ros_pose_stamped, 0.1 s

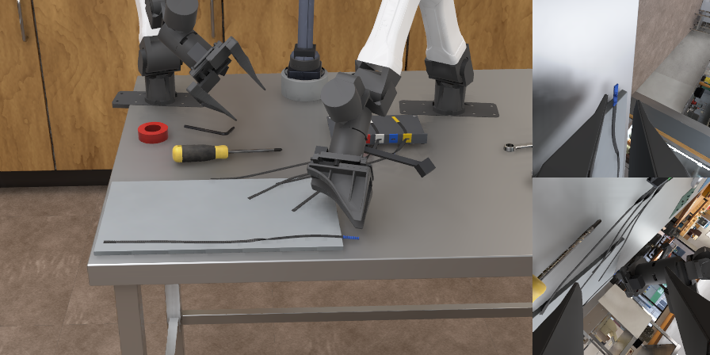R 253 -93 81, 46 75 -47, -42 65 63, 75. L 556 122 22, 82 -16 -55, 54 -11 83, 25. Camera 1754 105 754, -87 -9 -48, -10 99 -1
right_pose: {position: {x: 0.2528, y: -0.0930, z: 0.0812}, orientation: {x: -0.096, y: 0.853, z: 0.405, w: 0.314}}
right_gripper: {position: 0.0750}
left_pose: {position: {x: 0.5565, y: 0.1219, z: 0.0220}, orientation: {x: 0.681, y: 0.558, z: 0.303, w: 0.363}}
left_gripper: {position: 0.0248}

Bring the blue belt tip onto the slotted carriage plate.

right_pose: {position: {x: 0.2525, y: -0.0928, z: 0.0810}, orientation: {x: -0.096, y: 0.853, z: 0.406, w: 0.314}}
left_pose: {position: {x: 0.5571, y: 0.1218, z: 0.0214}, orientation: {x: 0.682, y: 0.558, z: 0.303, w: 0.363}}
left_gripper: {position: 0.0141}
